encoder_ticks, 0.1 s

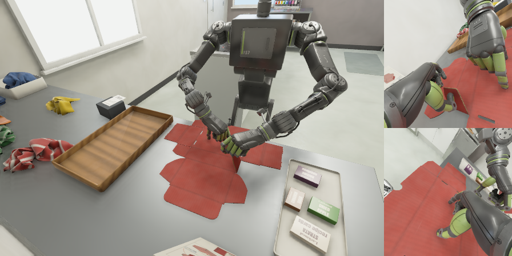R joints 52 21 -52 71 79 -73 -53, 528 -58 876, 0 0 -100, 8 100 0, 53, tips 15 1 125, 15 95 125, 6 43 73, -10 41 64, -22 40 58. L joints 61 24 -70 62 102 -30 -44, 644 28 919, 24 -35 -91, -53 74 -42, 25, tips 17 -19 106, 16 -76 108, 6 -43 75, -10 -40 66, -22 -39 60. Torso joints 468. Base. Camera 1168 132 1450, -71 -36 -60, -41 91 -6
2645,2290,1458,2853,2944,1216,1446,53,15,1,125,15,95,125,6,43,73,-10,41,64,-22,40,58,2747,2319,1257,2750,3206,1710,1548,25,17,-19,106,16,-76,108,6,-43,75,-10,-40,66,-22,-39,60,468,0,0,2048

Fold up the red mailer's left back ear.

2636,2288,1450,2838,2935,1222,1438,54,15,-1,125,15,94,126,6,43,73,-10,41,64,-21,40,58,2804,2252,1177,2682,3135,1670,1662,26,16,-18,107,16,-76,108,6,-43,75,-10,-40,66,-21,-39,60,468,0,0,2048
